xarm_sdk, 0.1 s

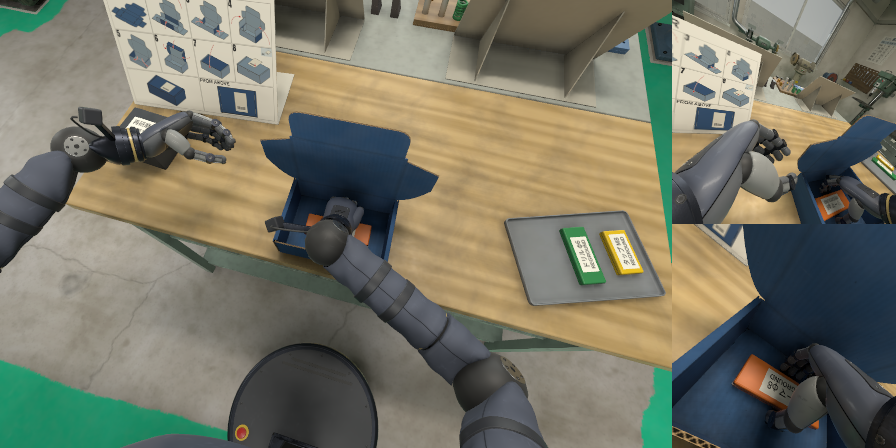R 510 21 868, 0 1 -100, 100 3 0, 63, tips 15 8 124, 21 85 126, 4 86 126, -13 86 122, -28 89 109. L 543 253 1035, 3 -88 -47, -100 -3 0, 26, tips 15 -26 124, 21 -67 125, 4 -67 125, -13 -68 121, -27 -70 109. Base. Camera 254 -60 1527, 37 11 -92, 28 -96 -1
right.set_servo_cartesian([509.8, 20.6, 868.4, 180.0, -0.4, 91.8])
right.set_gripper_position(557)
right.move_thumb(15.1, 7.7, 124.5)
right.move_index(21.5, 85.3, 125.6)
right.move_middle(3.5, 86.0, 125.8)
right.move_ring(-13.0, 85.9, 121.6)
right.move_little(-28.0, 89.2, 109.1)
left.set_servo_cartesian([543.1, 253.0, 1035.3, -179.7, -62.2, -88.5])
left.set_gripper_position(232)
left.move_thumb(14.8, -26.0, 124.0)
left.move_index(20.8, -67.1, 125.2)
left.move_middle(3.8, -67.4, 125.2)
left.move_ring(-12.7, -67.7, 121.5)
left.move_little(-27.3, -69.6, 109.4)
base.move(0.0, 0.0, 0.0)

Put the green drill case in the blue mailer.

right.set_servo_cartesian([509.4, 21.3, 877.8, 180.0, -0.4, 91.6])
right.set_gripper_position(558)
right.move_thumb(14.9, 6.9, 124.5)
right.move_index(21.4, 85.9, 125.7)
right.move_middle(3.6, 86.2, 125.9)
right.move_ring(-12.9, 86.8, 121.6)
right.move_little(-28.0, 88.7, 109.1)
left.set_servo_cartesian([543.1, 252.9, 1035.4, -179.6, -62.2, -88.5])
left.set_gripper_position(229)
left.move_index(20.7, -66.6, 125.2)
left.move_middle(3.8, -66.6, 125.2)
left.move_ring(-12.7, -67.4, 121.4)
left.move_little(-28.3, -69.1, 109.3)
